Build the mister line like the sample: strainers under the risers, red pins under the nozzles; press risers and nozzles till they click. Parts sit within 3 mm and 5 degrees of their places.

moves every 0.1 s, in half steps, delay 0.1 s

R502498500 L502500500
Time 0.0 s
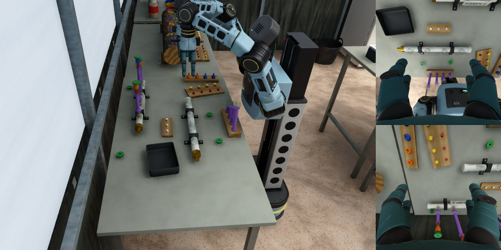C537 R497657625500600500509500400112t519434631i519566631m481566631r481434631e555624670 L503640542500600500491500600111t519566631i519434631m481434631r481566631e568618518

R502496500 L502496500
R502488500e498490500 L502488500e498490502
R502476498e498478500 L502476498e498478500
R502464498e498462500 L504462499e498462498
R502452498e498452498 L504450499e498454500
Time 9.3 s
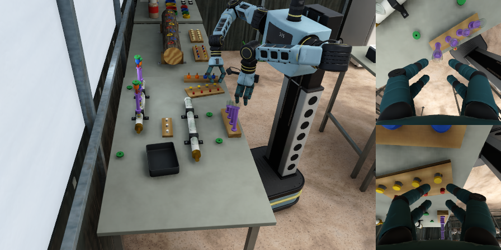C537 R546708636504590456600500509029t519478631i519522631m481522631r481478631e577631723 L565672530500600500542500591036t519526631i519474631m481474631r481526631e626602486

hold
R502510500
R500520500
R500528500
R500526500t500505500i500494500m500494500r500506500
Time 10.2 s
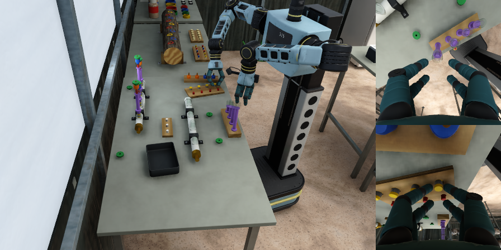C537 R545713636504590456600500509018t519483631i519517631m481517631r481483631e574631722 L565672530500600500542500591036t519526631i519474631m481474631r481526631e626602486

R502500500t500503500i500498500m500498500r500502500
R502498500t500507498i500489496m500489496r500511496
R502488500t500515494i500477489m500481490r500519490
R500478498t500517491i500472484m500476486r500524486
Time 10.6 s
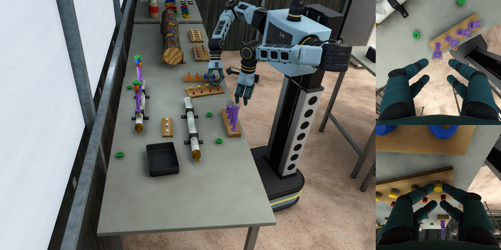C537 R545713636504590456600500509011t519486630i519513630m481508628r481492628e574631722 L565672530500600500542500591036t519526631i519474631m481474631r481526631e626602486

R496468487500506500500t500513494i500478489m500486493r500514493
R489464472500512500500t500512496i500480491m500489495r500511495
R478460443500522500500t500510496i500482492m500490496r500510496
R464458416498530500500t500510497i500483493m500491496r500509496
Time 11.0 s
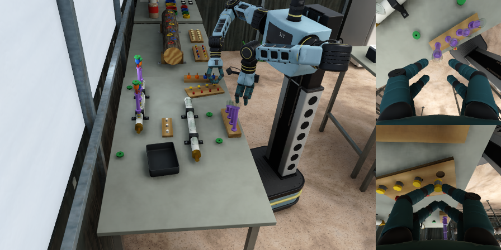C537 R544708633502590457600500504010t519486630i519513630m481506628r481494628e574631722 L565671530500600500542500591036t519526631i519474631m481474631r481526631e626602486

R454458394498538500500t500508497i500486494m500493497r500507497e398490435 Le500500500
R450460381498542500500t500507498i500488495m500496498r500504498e387488415
R449462375498544502500t500505498i500491496m500498499r500502499
R448462373498544502500t500504499i500493498m500499500r500501500
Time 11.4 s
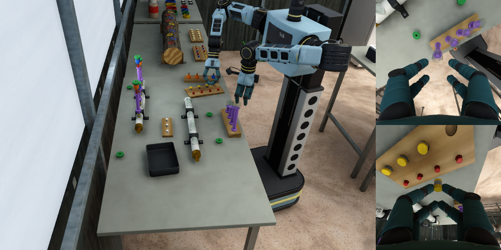C537 R536702616493590457599499483011t519486630i519513630m481506628r481494628e559629713 L565672530500600500542500591036t519526631i519474631m481474631r481526631e626602486

R446464372500544502500t500503499i500494498m500501500r500499500
R446464370500544502500
R446468370498544502500t500503499i500495498m500501500r500499500
R446470370498544502500e446490358
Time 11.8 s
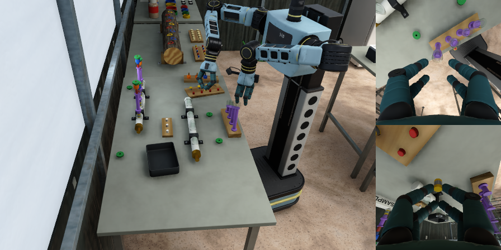C537 R526696594482590461591500459012t519486630i519513631m481508628r481492628e542627693 L565672530500600500542500591036t519526631i519474631m481474631r481526631e626602486

R446472370498544502500t500504499i500493498m500499500r500501500
R446474372500544502500i500492497m500498500r500502500
R447478377500544502500t500505499i500491497
R450484385500540502500i500492498
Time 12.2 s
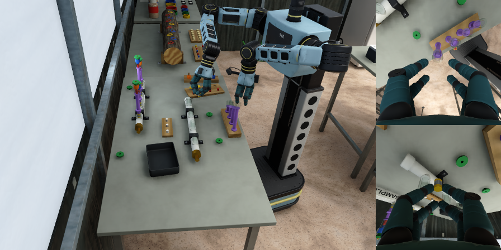C537 R517692572473590467578500437012t519485631i519513631m481507629r481493629e534625669 L565672530500600500542500591036t519526631i519474631m481474631r481526631e627602487

R457490399498536502500t500504499i500494498m500501500r500499500
R464494416498530502500t500503499i500496498m500502500r500498500
R471498434498524502500t500502499i500496498m500503501r500497501
R478502453500518502500t500501499i500497499
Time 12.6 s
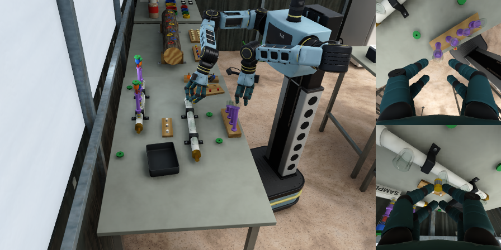C537 R510690555467590473563500423012t519486631i519514631m481508629r481492629e535626648 L565672530500600500542500591036t519526631i519474631m481474631r481526631e627602486

R485504471500512502500m500503501r500497501
R491504484500508502500m500501501r500499501
R495504493t500504499i500494498m500498499r500502499
Rt500506499i500490497m500494498r500506498
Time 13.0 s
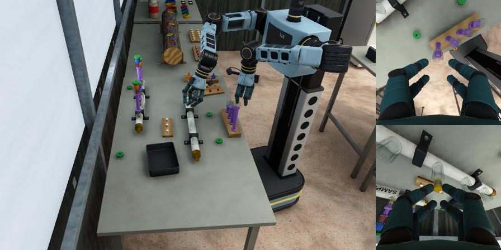C537 R507691550464590475557500418013t519485630i519514631m481511630r481489630e537628639 L565672530500600500542500591036t519526631i519474631m481474631r481526631e627602486

R500500502
Ri500492497m500497499r500503499
Rt500504498i500494497m500501500r500499500
Rt500503499i500496498m500502501r500498501
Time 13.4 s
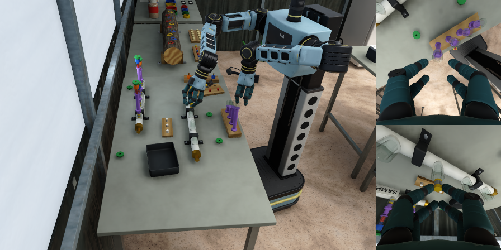C537 R507691549464590475557500418011t519486631i519513631m481507629r481493629e537628638 L565672530500600500542500591036t519526631i519474631m481474631r481526631e627602486

Rt500502499i500496499m500503501r500497501
Rt500501500i500497499m500503501r500497501
hold
Ri500497499m500502501r500498501
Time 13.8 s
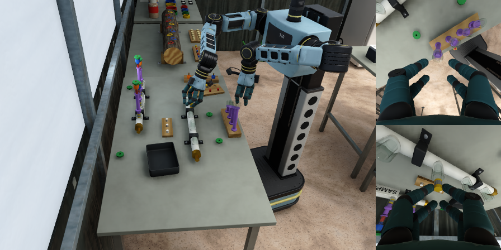C537 R507691549464590475557500418013t519485631i519514631m481510630r481490630e537628638 L565672530500600500542500591036t519526631i519474631m481474631r481526631e627602486

hold
Ri500498499
Rm500501500r500499500
Rt500501499
R501498506m500501500r500499500
hold
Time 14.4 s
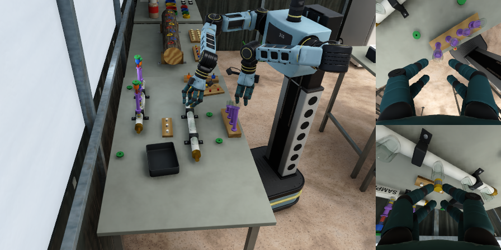C537 R507691549464590475557500418013t519485631i519514631m481512630r481488630e537628638 L565672530500600500542500591036t519526631i519474631m481474631r481526631e627602486

Rt500503499i500495498m500498499r500502499
Rt500506498i500491497m500493497r500507497
Rt500507498i500489496m500491497r500509497
Rt500507498
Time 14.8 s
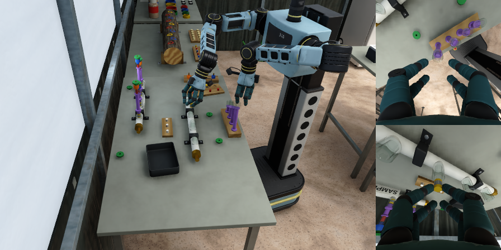C537 R507691550464590475557500418011t519486630i519513630m481507628r481493628e537628638 L565672530500600500542500591036t519526631i519474631m481474631r481526631e627602486

Rt500506498i500491497m500497499r500503499
R502502502t500504499i500494498m500501500r500499500 L502508502
R502508500t500503500i500495499m500502501r500498501 L497526504
R502514500t500502500i500496499m500503501r500497501 L497546504e480524496
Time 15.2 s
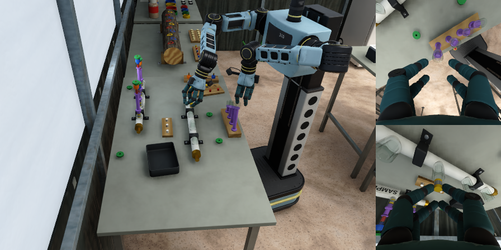C537 R507691550464590475557500418012t519486631i519514631m481507629r481493629e537628638 L565672530500600500542500591036t519526631i519474631m481474631r481526631e627602486

R502520500t500502499i500497499m500503501r500497501 L497564504e477532494
R502520502t500501499 L500568502
R502516502i500497499m500502501r500498501 L502562502
R502510502t500501500i500499500m500501500r500499500 L502546502t500488500i500512500m500512500r500488500e489524496
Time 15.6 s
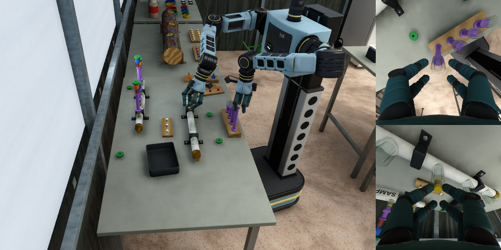C537 R507694549464590475557500418013t519485631i519514631m481510630r481490630e537629638 L564683530500600500542500591036t519526631i519474631m481474631r481526631e623606486

R502506502t500501500i500500501m500499500r500501500 L502530502e490520498
Rt500498500i500502500m500501500r500499500 L502516502t500487500i500513500m500513500r500487500
Rt500496500i500504500m500503500r500497500 L502506502500500500500t500494498i500509497m500509497r500491497
R501496506t500491500i500508499m500510500r500490500 Lt500483492i500526487m500526487r500474487
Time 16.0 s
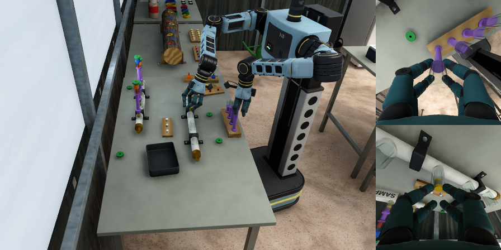C537 R507696549464590475557501418016t519484631i519516632m481511630r481489630e537630637 L564688530500600500542500591012t519514631i519485632m481486631r481514631e622610485

R501492514500498500500t500494500m500510501r500490501 Lt500474484i500539473m500537474r500463474
R503488527500494498500i500504500m500508501r500492501 Lt500474485i500539473
R505482541501490496500m500505501r500495501 Lm500529479r500471479
R505478560503488496500t500503499i500496499m500497499r500503499 L501494504i500538474m500528479r500472479
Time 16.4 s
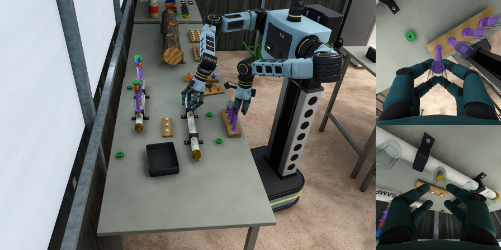C537 R507694553465590475559500420029t519477631i519522631m481521631r481479631e536629642 L565688530500600500542500591009t519512630i519487630m481495627r481505627e622610485

R507478576505484495500t500507498i500489497m500490497r500510497e485478574 L501486504t500476487i500537475m500528480r500472480e498500502
R508484591505480493500t500503500i500495499m500496499r500504499e488480587 L502476502m500527480r500473480e504494501
R508490601505478493500t500499501i500502501m500503501r500497501 L502468502
R509498605505478493500 L495458505500496500500
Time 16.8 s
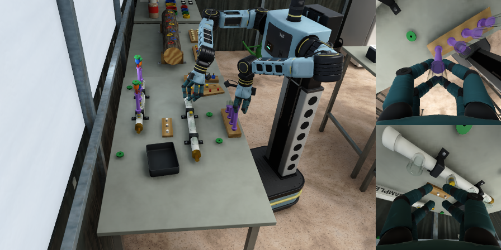C537 R508691564470592474566500425018t519482630i519516630m481515629r481485629e534626652 L564686530500600500542500591009t519512630i519487630m481495627r481505627e622610485

R509504607507478493500 L483450513498488500500
R509510607507478493500 L461446523498476500500
R509516605509478494500 L435444535498464502500
R509520605509478494500 L411446545496458501500t500477487m500527481r500474481
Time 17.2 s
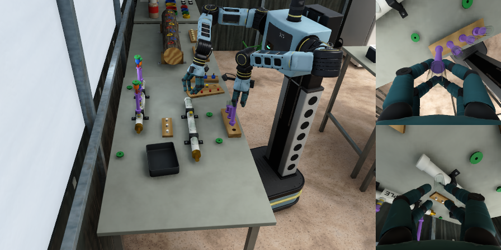C537 R509692584477594473576500436025t519479631i519520631m481520631r481480631e535626673 L559677533500600499531501595009t519512630i519487630m481495627r481505627e618605488

R510526603509478494500 L395450552496454501500
R508530601507478493500e525504576 L388456555496452501500e401470578
R510534593507480493500 L386462559497450504500e403478586
R510536579507482495500 L386466557497452504500e408486593
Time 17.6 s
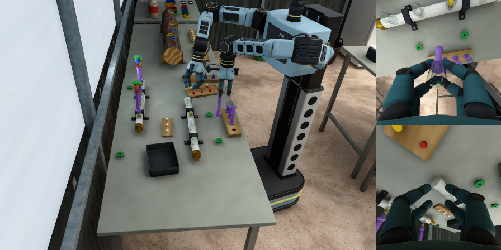C537 R510697599483595475583500445025t519479631i519520631m481520631r481480631e538627684 L543670540501600497508503600009t519512630i519487630m481495627r481505627e606601496

R509538565507484495500 L389472553495454503500
R507540550507486497500 L398478549495458503500
R506540536505488497500 L409484543497462504500
R506538523504490499500 L427494534498470502500
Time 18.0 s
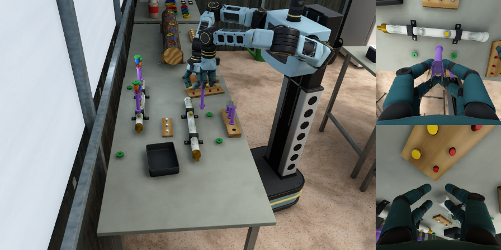C537 R512704610488596477588500453025t519479631i519520631m481520631r481480631e542629693 L522665550502600495479505598009t519512630i519487630m481495627r481505627e588600516

R503532515504492499500 L445504525498476502500
R503524507 L465512516500482502500
R504516503502496500500 L481514507499488504500
R504510499 L492512501
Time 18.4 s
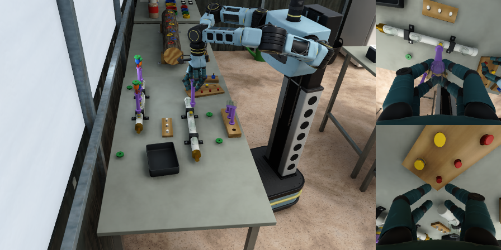C537 R512709613489597478590500457025t519479631i519520631m481520631r481480631e542630693 L514666554502600495468506594009t519512630i519487630m481495627r481505627e583603524

R504504499500498500500
L502502498
hold
hold
hold
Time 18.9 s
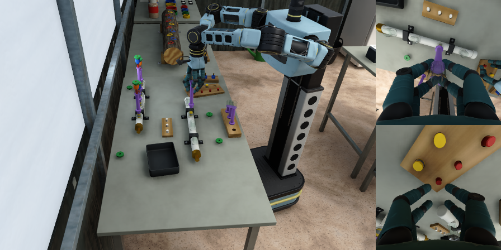C537 R512710613490597478591500458025t519479631i519520631m481520631r481480631e542631693 L514667554501600494466506594009t519512630i519487630m481495627r481505627e582604524

hold
hold
hold
R502498498
R503498496
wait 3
L505504497502500500500
L505508495506500501500
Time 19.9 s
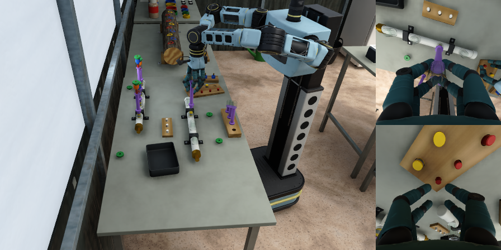C537 R512710612490597478591500458025t519479631i519520631m481520631r481480631e542631693 L514667554501600494466506594009t519512630i519487630m481495627r481505627e582604524

L505512495
L505514495
L505518497
L504520499
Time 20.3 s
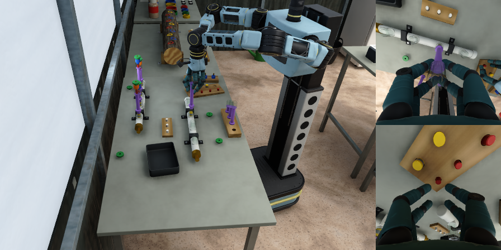C537 R512710612490597478591500458025t519479631i519520631m481520631r481480631e542631693 L514669553501600497466503594009t519512630i519487630m481495627r481505627e583605523

L502516498
L502508498
hold
hold
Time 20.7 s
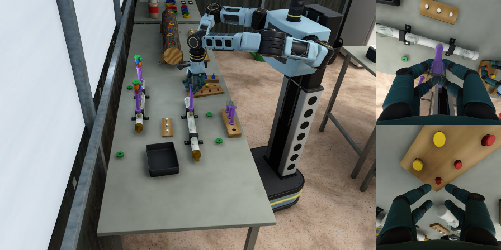C537 R512710612490597478591500458025t519479631i519520631m481520631r481480631e542631693 L514672553501600497466503594009t519512630i519487630m481495627r481505627e582606522

L504506499
L504516499t500477489i500538474r500473481
L502524498
L502528498
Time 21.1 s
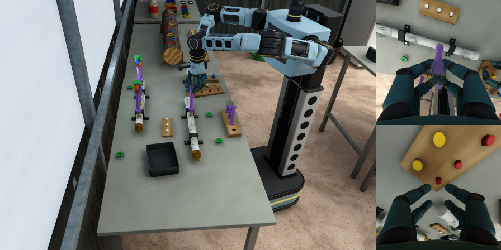C537 R512710612490597478591500458025t519479631i519520631m481520631r481480631e542631693 L514673553501600497466503594009t519512630i519487630m481495627r481505627e582606522

L504536499
L502540498t500476487i500536476
L501540496
hold
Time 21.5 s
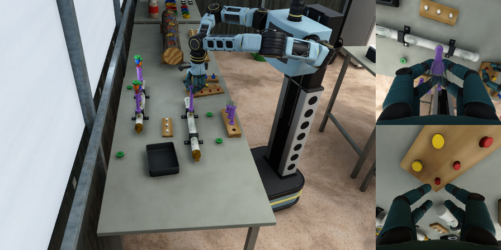C537 R513710612489597478591500458025t519479631i519520631m481520631r481480631e542631692 L514674553498600496466503594008t519511629i519487630m481495627r481505627e582607522

L505536497t500475485i500540472m500531476r500469476
R499500496 Lt500473484i500543468m500533473r500467473
Lt500472483i500544466m500534471r500466471
Lt500471481i500546462m500536467r500464467
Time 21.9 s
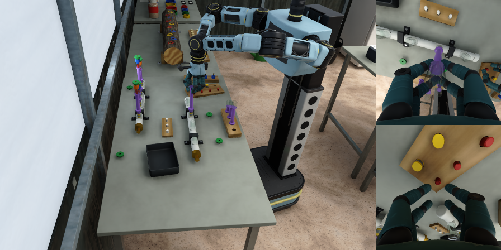C537 R512710612489597478591500458025t519479631i519520631m481520631r481480631e542631692 L514674553498600496466503594008t519510628i519486630m481495627r481504627e582607522

R498504498 L505524495t500470481i500547461m500537466r500463466
R499514496 L505508495i500547460
R501522496 L505498497t500469480i500547459m500538464r500463464
R501524496 L505494497
R502518498t500505500i500495500m500496500r500504500 L505492497
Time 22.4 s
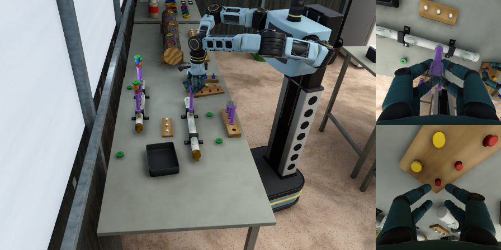C537 R512712612490597478591500458025t519479631i519520631m481520631r481480631e542632692 L513674553499600496466503594008t519510628i519486630m481495627r481504627e582607522

R504512501 L507494497502498498500t500469480i500547461m500537466r500464466
Rt500505500i500494500m500496500r500504500
Rt500505500i500495500m500496500r500504500 Lt500470481i500545463m500536468r500465468
Rm500496500r500504500 Li500545463m500535469r500465469
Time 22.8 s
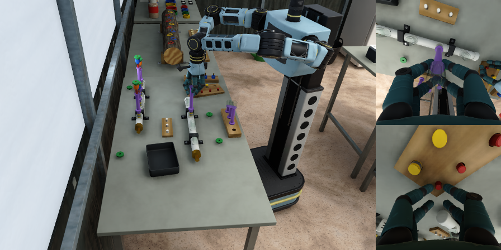C537 R512714612490597478591500458016t519484631i519516631m481517631r481483631e542633691 L514674553500600497466503594008t519511629i519487630m481495627r481504627e582607522

Rt500513495i500480491m500481492r500519492 Lt500471482i500544465m500534471r500466471
Rt500523487i500465478m500466479r500534479 L504496499i500543467m500534472r500467472
Rt500523487i500465478m500469480r500531480
Rt500516492i500474486m500482490r500518490 Lt499472483i500542467m500533473r500467473
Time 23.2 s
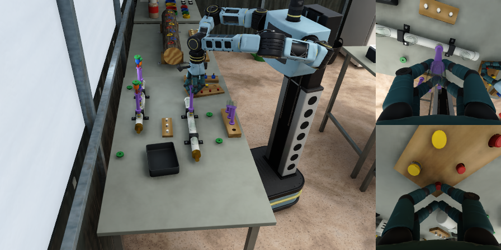C537 R512715612490597478591500458006t519489630i519511630m481505627r481495627e542633692 L514674553501600497466503594008t519511629i519487630m481495627r481504627e582607522

Rt500509496i500483492m500491496r500509496 Lt500478488i500535478m500526481r500474481
Rt500505498i500489495m500497499r500503499 L505498497t500492497i500513495m500510495r500490495
R502498498i500489496 L505500497t500501500i500499500m500499500r500501500
R502488498t500507498i500488495 Lt500503500i500497500m500497500r500503500
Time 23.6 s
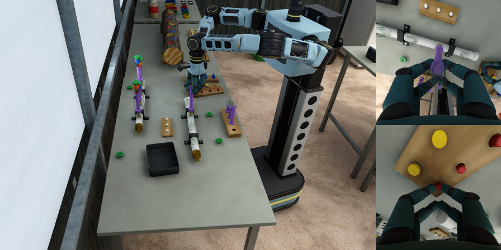C537 R512715612490597478591500458006t519489630i519511630m481506628r481494628e542633692 L514673553501600497466503594009t519512629i519486631m481495628r481505628e582607522

R503478496t500508497m500495497r500505497 L506502499t500504500i500495500m500496500r500504500
R499466492m500495498r500505498 L510500502t500513501i500488500m500485502r500515502
R499458482t500507497i500489495m500496498r500504498 L517498505500498500500t500515501i500490500m500484502r500516502
R494440468e486476475 L528494513500496500500t500508501m500486502r500514502
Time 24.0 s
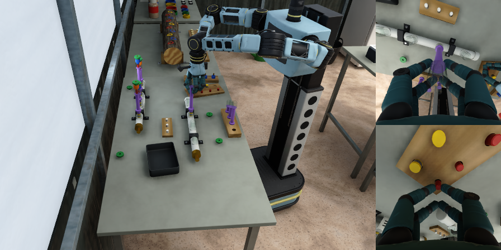C537 R512712612490597478591500458007t519489630i519512631m481506628r481494628e542632692 L514674553501600497466503594022t519518630i519480631m481489628r481511628e582607521

R492422454t500506498i500489496 L541492520500492500500r500509502e514478488
R489406439 L559490523500490500500m500496501r500505501e522468482
R489394427 L575488522502488500500m500497501
R490392421 L589486516502486500500
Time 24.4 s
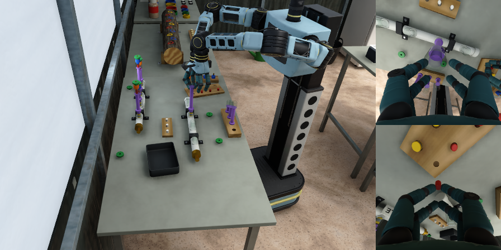C537 R510700605490597478590500457007t519488630i519512631m481506628r481494628e539627688 L520673556500600497462503593037t519527631i519473631m481475630r481525631e585603519

R491390415t500506498i500490496m500497499r500503499 L598486509502484500500
R491394413t500505498i500491496m500498499r500502499 L603486504502484498500
R492396409 L604486500502482498500
R493400405i500492497m500499500r500501500 L604486498502482498500
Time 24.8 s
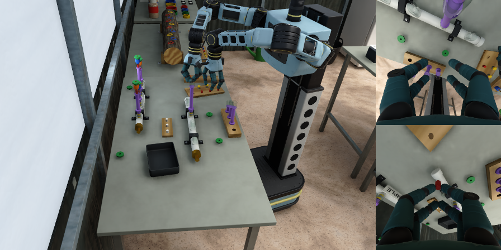C537 R508682591490597478591500458007t519488630i519512631m481507628r481493628e536620676 L535671559500600498455502589037t519527631i519473631m481474631r481526631e592597512

R495404402 L604488496502482498500
R498408398m500498499r500502499 L604488498502482498500e557474466
R500416396 L604488498500480498500
R502426397 L601490502500480498500
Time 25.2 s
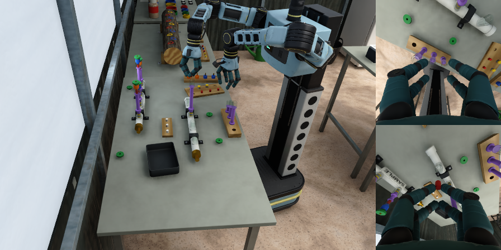C537 R507665575490597478591500458007t519488630i519512631m481507629r481493629e535614660 L552669558499600499446500584037t519527631i519473631m481474631r481526631e602593505

R504438401 L595492505500482498500
R504454409 L582492507502484498500
R506470422 L568492508502486498500
R505486438 L549492509500490498500
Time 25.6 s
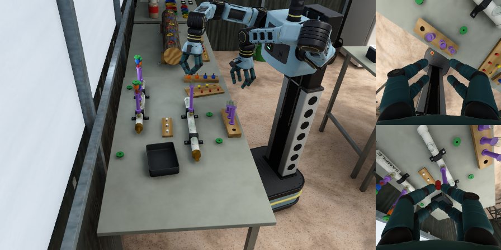C537 R507654558490597479591500458007t519488630i519512631m481507628r481493628e538610641 L568667559499600499437500578037t519527631i519473631m481474631r481526631e611589500

R504496454 L535494508500492500500
R503504472 L519496506
R502508486
L504498503
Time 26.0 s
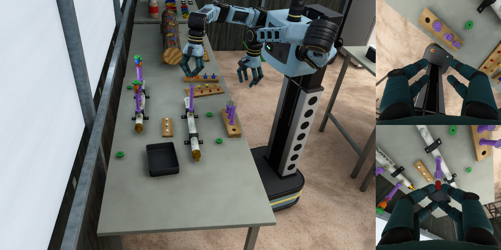C537 R508653548490597478591500458007t519488630i519512631m481507628r481493628e542610631 L575666560499600500433500574037t519527631i519473631m481474631r481526631e615588499

hold
R502500502
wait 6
R501500504 L501498504
R501500506
